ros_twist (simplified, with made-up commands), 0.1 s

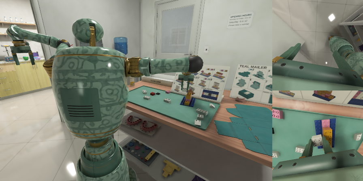R 352 -611 103, 0 0 -100, -30 -95 0, 30. L 252 580 335, 0 0 -100, 0 -100 0, 110. Base. Camera -642 -295 453, 94 7 -34, 7 -100 -2

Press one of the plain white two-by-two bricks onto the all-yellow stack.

right_twist: {linear: {x: -0.022, y: -0.108, z: 0.003}, angular: {x: -0.01, y: 0.03, z: -0.39}}
right_gripper: {position: 0.020}
left_twist: {linear: {x: 0.000, y: 0.000, z: 0.000}, angular: {x: 0.00, y: 0.00, z: 0.00}}
left_gripper: {position: 0.110}
cmd_vel: {linear: {x: 0.000, y: 0.000}, angular: {z: 0.00}}
